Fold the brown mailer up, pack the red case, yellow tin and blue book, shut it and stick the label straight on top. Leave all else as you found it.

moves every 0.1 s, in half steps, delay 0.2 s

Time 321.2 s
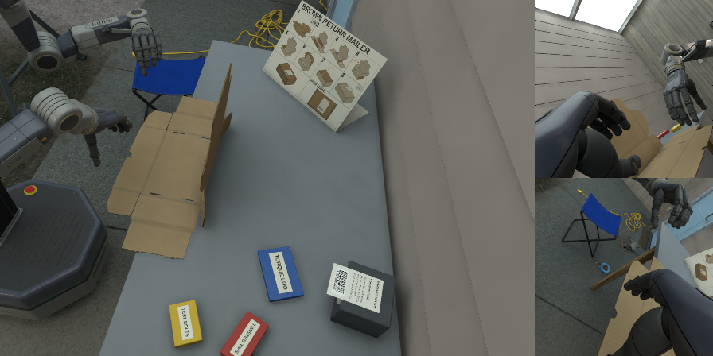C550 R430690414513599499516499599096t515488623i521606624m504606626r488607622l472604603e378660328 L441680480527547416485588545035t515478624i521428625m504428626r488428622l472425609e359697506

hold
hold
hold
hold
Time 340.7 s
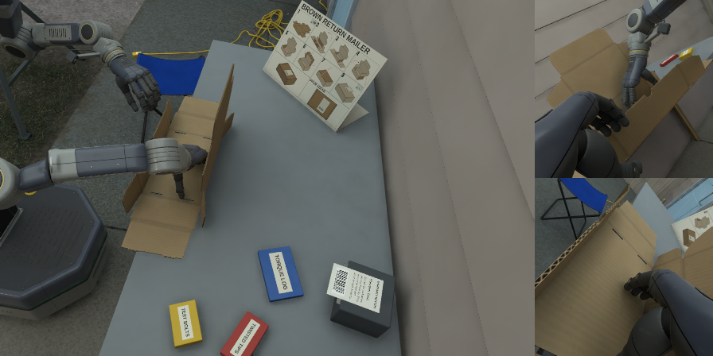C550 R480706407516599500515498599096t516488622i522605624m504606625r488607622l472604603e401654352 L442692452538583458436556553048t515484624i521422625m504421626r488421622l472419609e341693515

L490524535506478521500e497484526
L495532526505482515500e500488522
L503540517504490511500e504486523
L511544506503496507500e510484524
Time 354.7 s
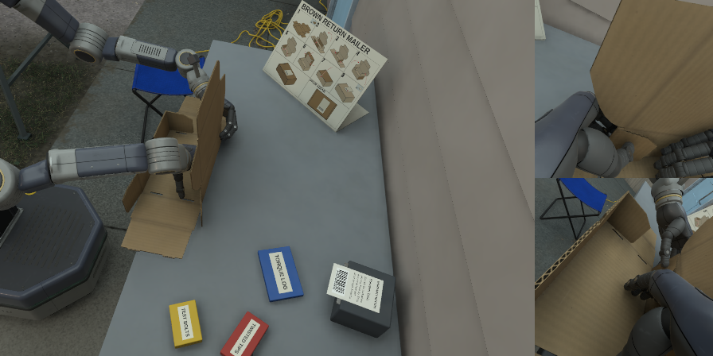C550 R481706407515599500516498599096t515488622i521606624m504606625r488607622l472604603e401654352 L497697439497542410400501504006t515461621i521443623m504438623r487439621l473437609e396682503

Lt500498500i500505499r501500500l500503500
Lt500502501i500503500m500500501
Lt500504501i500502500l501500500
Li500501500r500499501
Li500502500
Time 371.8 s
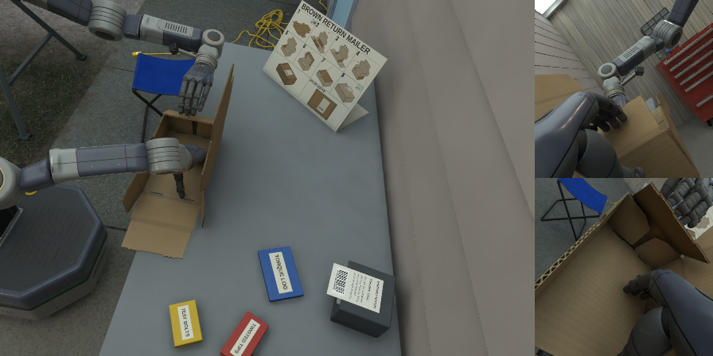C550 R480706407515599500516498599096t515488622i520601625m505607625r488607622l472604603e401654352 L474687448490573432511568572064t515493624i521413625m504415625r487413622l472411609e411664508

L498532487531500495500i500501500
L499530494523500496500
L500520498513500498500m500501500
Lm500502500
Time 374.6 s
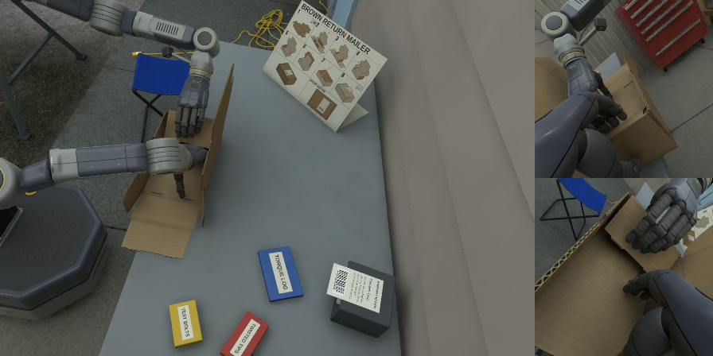C550 R481706407515599500516498599096t515488622i521601625m505607625r488607622l472604603e401654352 L473699446496596472514528595056t515482624i521410626m504413626r487416621l473423609e412662510

L500508502514500499500t500497500l500499500
L499506504514500499500t500497500l500499500
Rt503505501 L501506506514500499500
L501508504514500499500t499497500
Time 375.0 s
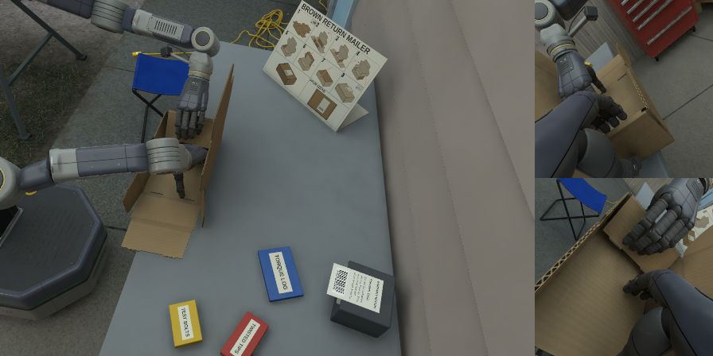C550 R481706407515599500516498599096t515488622i521601625m505607625r488607622l472604603e401654352 L474700446498598482515518597052t516479625i521410626m504413626r487416622l472425609e413660510

L501506504513500498500t499497500
L499504504512500500500
L499504504512500500500t500497500
L499504504513500498500t500497500
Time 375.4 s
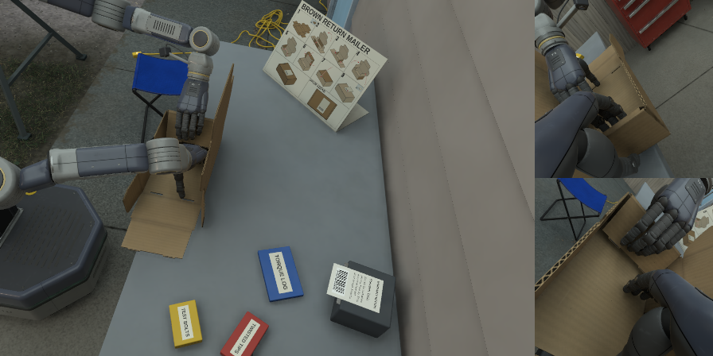C550 R481706407515599500516498599096t516488622i521601625m505607625r488607622l472604603e401654352 L474701448499600492515508599049t515476624i521410626m504413626r487416622l473424609e414658510

Ri501490502 L501504504508500499500t500497500
L502504502502500500500t500497500
L500502502496500501500t500497500
L500502502491500503500t500497500
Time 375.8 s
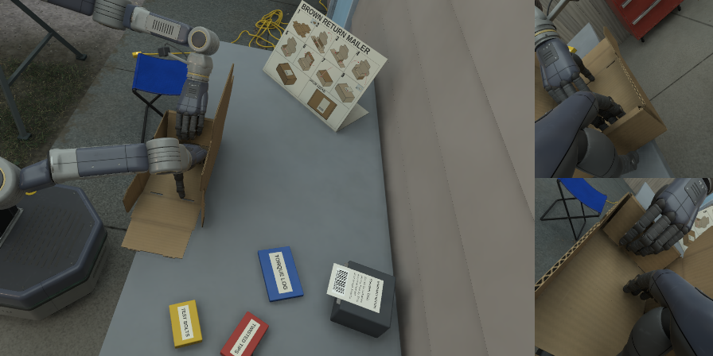C550 R481706407515599500516498599096t516488622i521601625m505607625r488607622l472604603e401654352 L474701449500600499515501599046t515473624i521410626m504413626r487416622l473424609e414657510

L501502504491500503500t500497500m500500499
L502500502491500503500l500501500
L500500502491498503500t500498500l500501500
L500500502492498501500t500498500l500501500
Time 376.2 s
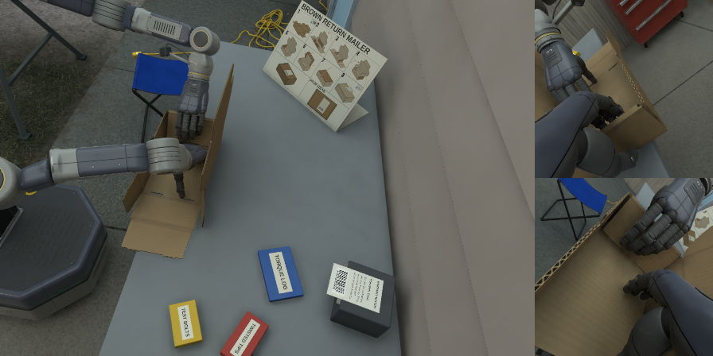C550 R481706407515599500516498599096t516488622i521601625m505607625r488607622l472604603e401654352 L474702449499600493516507599042t515469624i521410626m504413625r487416622l472423609e414658510

Ll500501500
L502500502498500500500t500498499i500502500m500502500l500492500
Ri502490502 Lt501488496i499508500m500505500r500502500l500493500
Lt502478490i499515499m500509499r501504500
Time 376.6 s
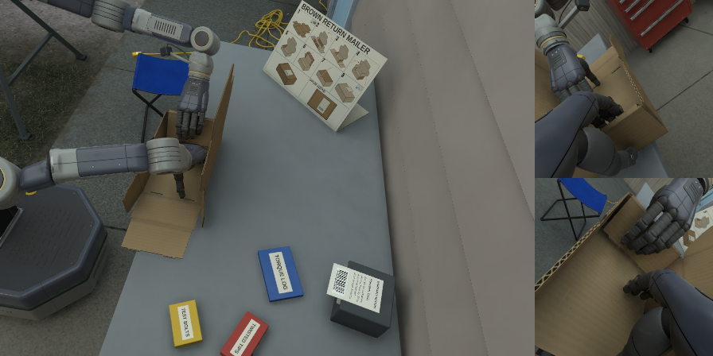C550 R481706407515599500515498599096t516488622i521601625m505607625r488607622l472604603e401654352 L474701449498599489515511598040t515467624i521410626m504413625r487415622l472422609e413659510

Lt503473487i499517499m500511499r501505500l500499500
Lr500505500l500501500
Lt503477489i500511499m500507499r500505499l500502500
Li500511498m500507499r500505499
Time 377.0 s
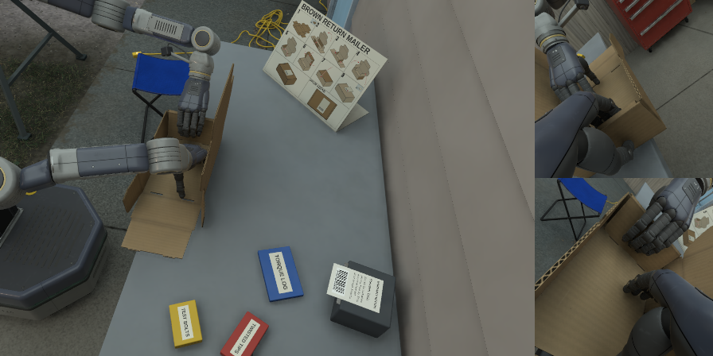C550 R481706407515599500516498599096t516488622i521601625m505607625r488607622l472604603e401654352 L474702450498599489515511598023t516459621i521420625m504420625r488419622l472416609e413659510

Lt503478490i500512498l500502500
Lt503477489i500512498m500507499l500502500
Lt503476489m500507499r500503500
Ll500502500
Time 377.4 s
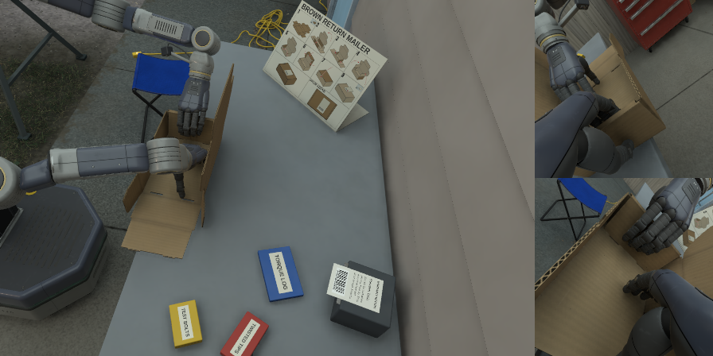C550 R481706407515599500515497599096t516488622i521600625m505607625r488607622l472604603e401654352 L474702450498599489515511598020t516457621i521423625m504422625r488423621l472418609e413659510

Ll500502500
Lr500503500
Ri501491502 Ll500502500
L497496491496500501500l500502500
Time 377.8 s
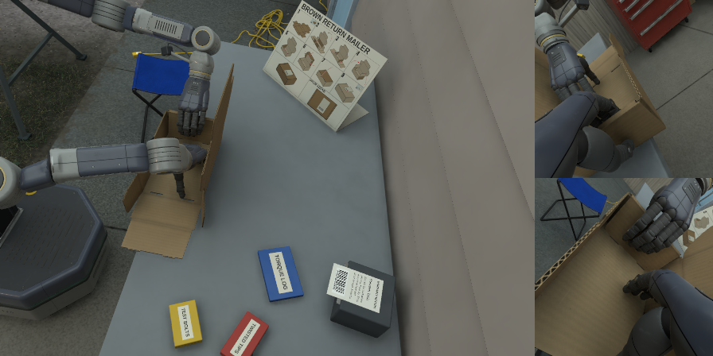C550 R481706407515599500516497599096t516488622i521600625m505607625r488607622l472604603e401654352 L474702450498599489515511598019t516457622i521423625m504423625r488423621l473421609e413659510

L499496494492500501500r500504499
L499496494489500502500
L499494494492500501500
Lt502477488
hold
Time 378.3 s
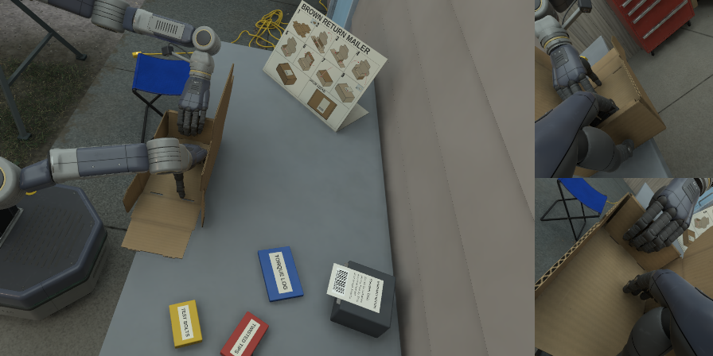C550 R481706407515599500515497599096t516488622i521600625m505607625r488607622l472604603e401654352 L474702450497599485515515598018t516457622i521423625m504423625r487424621l473422609e413660510

hold
hold
hold
hold
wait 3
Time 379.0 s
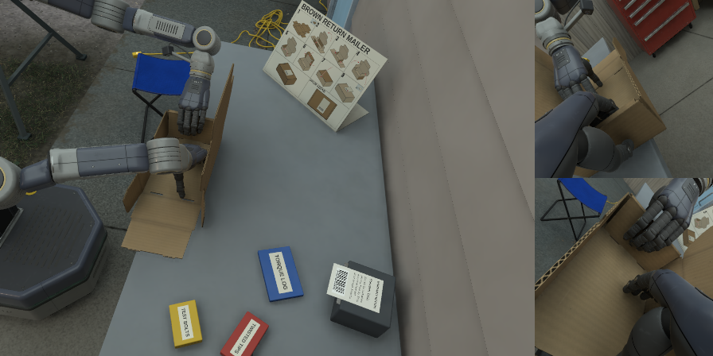C550 R481706407515599500515497599096t516488622i521600625m505607625r488607622l472604603e401654352 L474702450497599484515516598018t515457622i521424625m504423625r487424621l473422609e412660511

Lt503475488i500512498m500508498l500502500
L499494492496500499500
L499494492492500501500
L499494492492500501500
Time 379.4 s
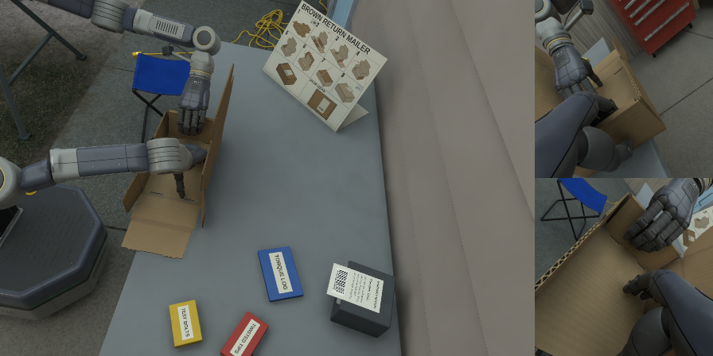C550 R481706407515599500515497599096t516488622i521600625m505607625r488607622l472604603e401654352 L474702450497599484514516598017t516456622i521424625m504424625r487424621l473423609e412660511

Lr500503500
L498494489t502476488i500509498
hold
Lr500503500
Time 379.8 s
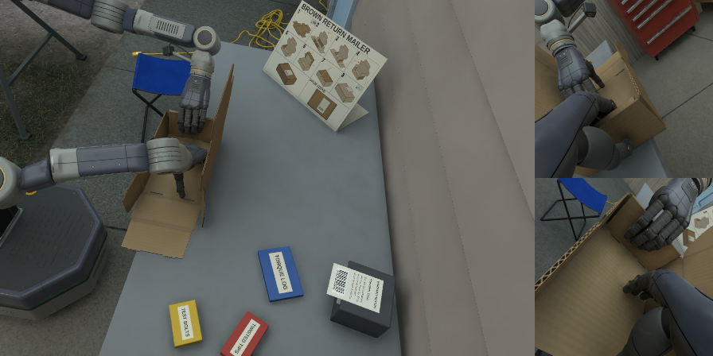C550 R481706407515599500515497599096t516488622i521600625m505607625r488607622l472604603e401654352 L474702450497598481514519597014t516455622i521426625m504426625r487426621l473424609e412661511

hold
Lr500502500
Lr500501500
hold
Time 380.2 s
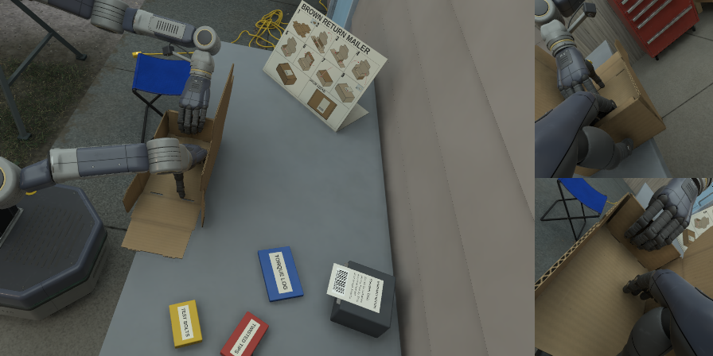C550 R481706407515599500515497599096t516488622i521600625m505607625r488607622l472604603e401654352 L474702451497598481514519597013t516455622i521427625m504426625r487426621l473424609e412661511

hold
Lt502477488
hold
L498496487506502499500
L499496484521502498500
L497498483525500496500e515478497
L497500483521500496500
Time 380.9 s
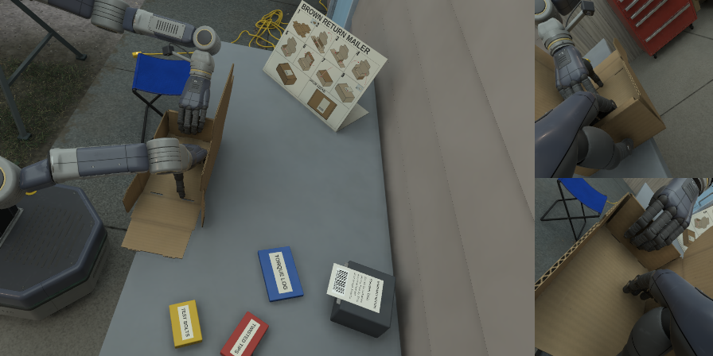C550 R481706407515599500515497599096t516488622i521600625m505607625r488607622l472604603e401654352 L474702450498599485515515598013t515455622i521427625m504427624r487426622l473424609e412660511

L498500487513500498500
L498502487508502499500m501504499
L498504489t502476487r500499500
L498506489i499507499
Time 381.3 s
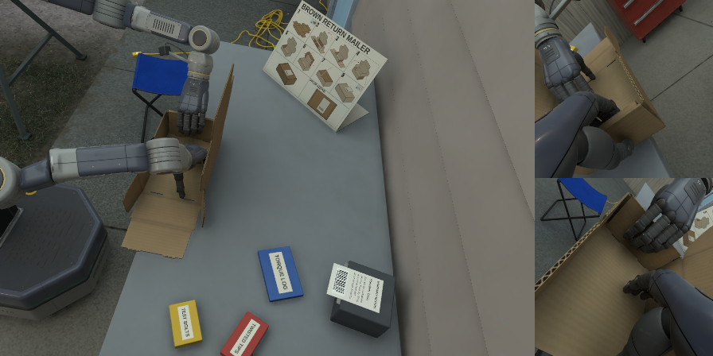C550 R481706407515599500515497599096t516488622i521600625m505607625r488607622l472604603e401654352 L474701450500600498514502599013t515456623i521428624m504427624r487427621l473424609e414657510

L498510489r500501500
L498512489
L498514489
Lr500499500
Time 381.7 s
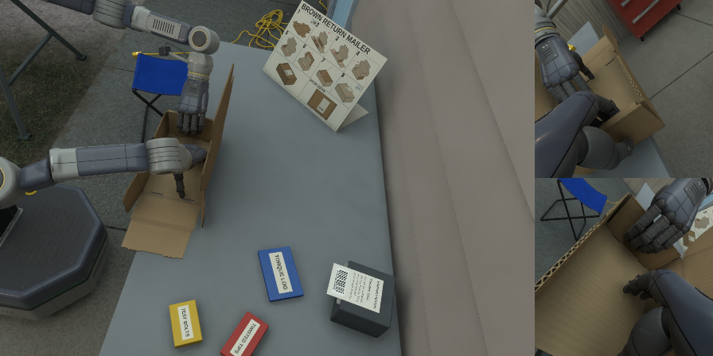C550 R481706407515599500515497599096t515488622i521600625m505607625r488607622l472604603e401654352 L474702450500600499515501599013t516456623i521428624m504427624r487426622l473424609e415656510

L498512489502500500500
Ri502491502
Li500507499r500502500
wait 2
Ri502490502 Lm500503500r500499500
hold
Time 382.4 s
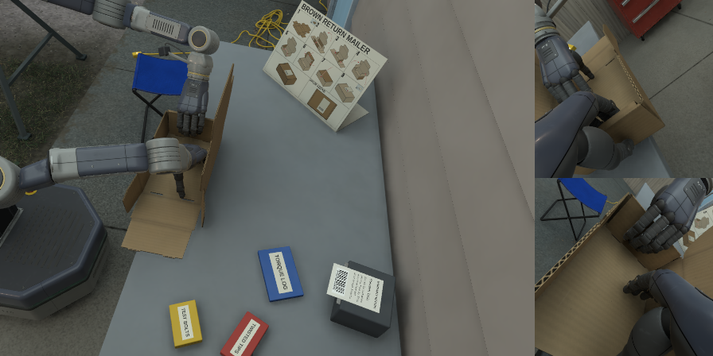C550 R481706407515599500515497599096t515488622i520600625m505607625r488607622l472604603e401654352 L474702450500600499514501599013t516456622i521427624m505427624r487426622l473424609e415656510

hold
Ri502491502 Lr500502499
hold
hold
Ri502490502
hold
Ri503490502
hold
hold
hold
hold
hold
hold
hold
hold
hold
hold
Ri502490502
hold
hold
hold
hold
Lr501502500
Li500507499
hold
Lr500501500
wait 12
Lm499503500
hold
Lt502477488
hold
hold
hold
hold
hold
hold
hold
hold
Lr500501499
hold
Lr500502499
Lr500504499
Ri501490502
hold
Lr500502500
Lm501504499
hold
Ri502490502
Lm500503499r500501500
hold
hold
hold
hold
Lr500502499
hold
hold
Lr500503500
hold
L497506491496500501500
Ri503490502 L499500496487500502500r500501500
L498498500483500503500
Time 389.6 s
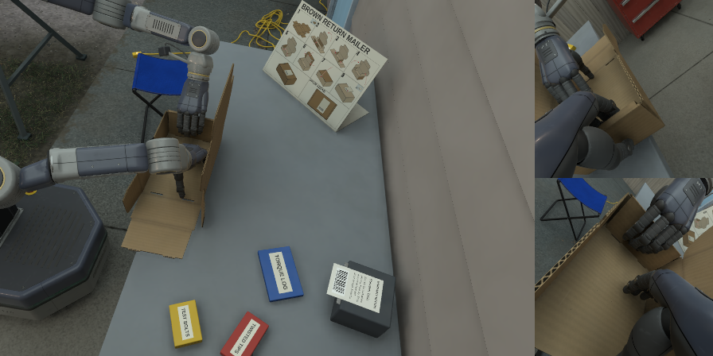C550 R481706407515599500516497599096t515488622i521600626m505607625r488607622l472604603e401654352 L474702450500600500514500599013t516456622i521427624m504427624r487427621l473424609e415656510

L500498502481500503500t502476488i500509499m500506499r500505499l500502500
L500496502479502502500
L500494502481502503500t501479489
Ri501490502 L500492502486500501500t501479490i500510498m500507499r501506498l500502500
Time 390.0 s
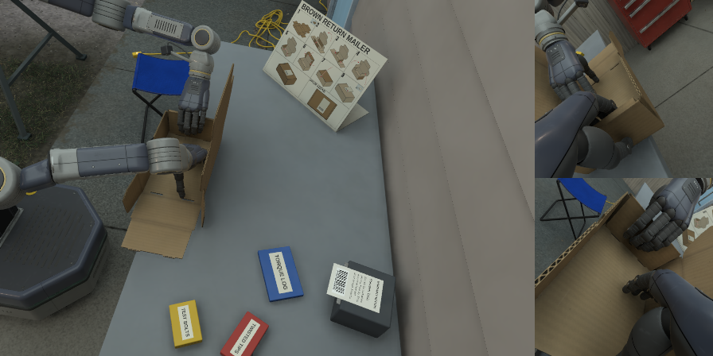C550 R481706407515599500516497599096t516488622i521600626m505607625r488607622l472604603e401654352 L474702451498599489514511598011t515453622i521427625m504427624r487427621l473425609e413659511

L498492498490500500500i500509497m500506498r501503500
L500492498m500506498
Lt502478489i500509498m500506498l500502500
Lr500504499
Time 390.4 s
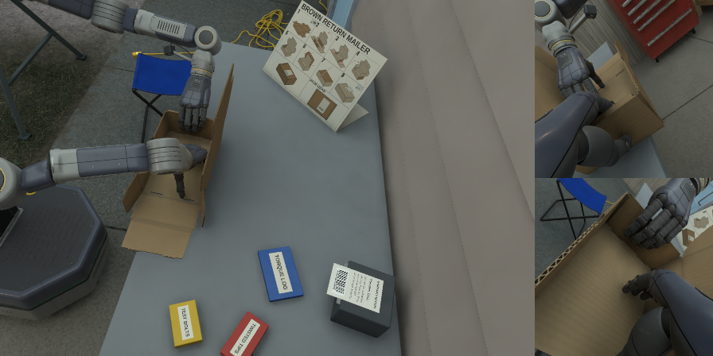C550 R481706407515599500516497599096t516488622i522600626m505607625r488607622l472604603e401654352 L474702452497598479515521597004t515450621i521431624m504431624r488430621l473426609e412661511

Ll500502500
Lt502477488m501507498
Ll500502500
hold
Ri501490502 Lt502476488i499510497
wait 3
Ri500490502
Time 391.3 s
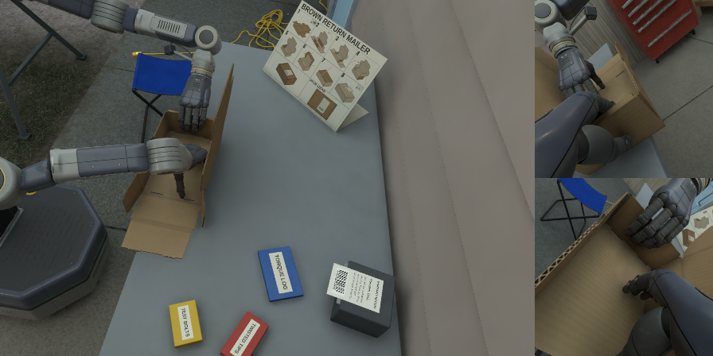C550 R481706407515599500515497599096t516488622i521600626m505607625r488607622l472604603e401654352 L474702452497598479515522596004t515450623i522431625m504431624r488431621l473428609e412661511

hold
hold
Ri501491502
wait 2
L499496496504498499500
L499496494514498499500
L497498491521500498500t503476487m500508497l501502500
L498500489521500496500
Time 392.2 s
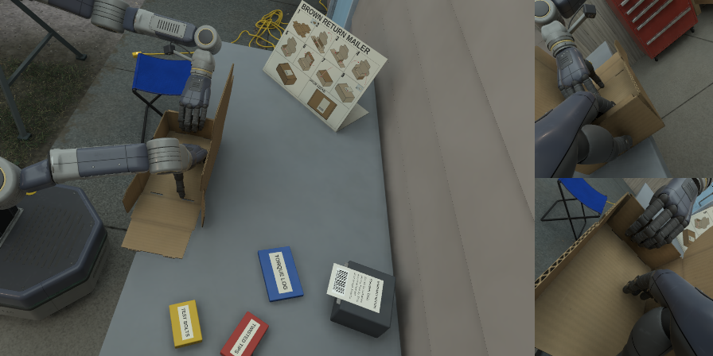C550 R481706407515599500515497599096t516488622i521600626m505607625r488607622l472604603e401654352 L474702452497598482515518597004t515450623i521431625m504431625r488430621l473428609e412660511

L498500489519500495500l500502500
L498502489517498497500e511484498
L497506491t503475487i500509498
L499508494504500501500l499501500
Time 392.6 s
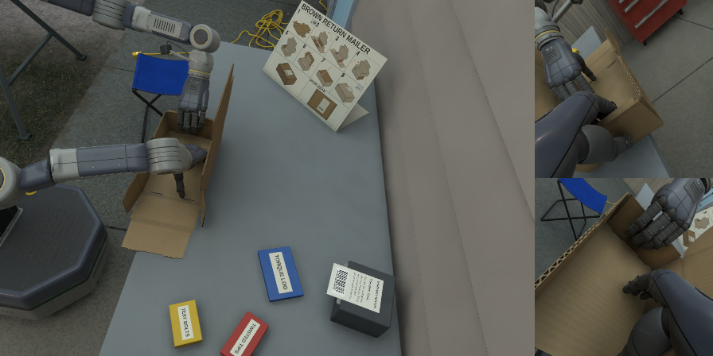C550 R481706407515599500515497599096t516488622i521600626m505607625r488607622l472604603e401654352 L474701451500600497515503599004t515451623i521432624m504432624r488431621l473430609e414658511

L499512494
L499514494l500501500
Lt503474486i499508498
L499516494
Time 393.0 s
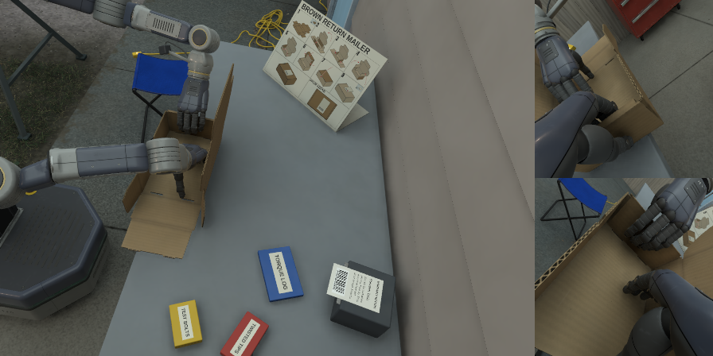C550 R481706407515599500515497599096t515488622i521600626m505607625r488607622l472604603e401654352 L474701451500600500515500599004t516451623i522432624m504432624r488432621l472431609e414656511

Ll500499500
hold
hold
Ll500501500
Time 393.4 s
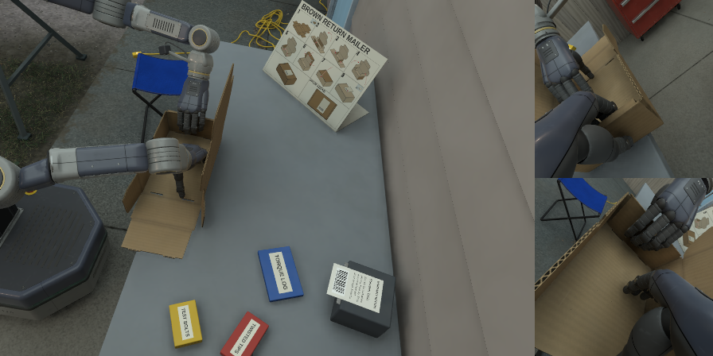C550 R480706407515599500515497599096t515488622i520600626m505607625r488607622l472604603e401654352 L474701451500600499515501599004t516451623i521432624m504432624r488432621l473431609e414656511

hold
hold
Ri502491502
Ll500499500
hold
L497514493
hold
Lt503473486l500501500
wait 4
Li500507498
hold
hold
hold
Ri503491501
Ri503491501
Ri503491502
Ri502489503 Lt504473485
